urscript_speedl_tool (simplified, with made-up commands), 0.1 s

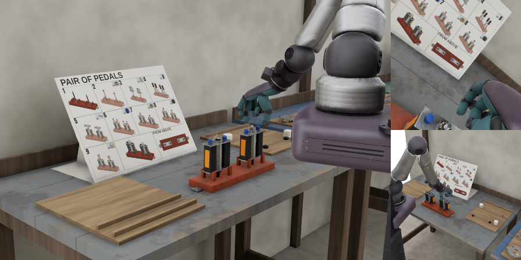R 166 329 1402, -5 100 5, -74 -7 67, 15, tips 18 26 105, 18 69 107, 6 44 72, -10 40 63, -21 39 57. Base. Camera 1261, 0 24 97, 100 -1 0

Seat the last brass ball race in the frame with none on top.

speedl(in_tool([-0.190, 0.114, 0.021, 0.07, 0.01, 0.19]), a=5)
rq_move(211)
set_thumb([0.000, 0.000, 0.000])
set_index([0.000, 0.000, 0.000])
set_middle([0.000, 0.000, 0.000])
set_ring([0.000, 0.000, 0.000])
set_little([0.000, 0.000, 0.000])
set_base([0.000, 0.000, 0.00])
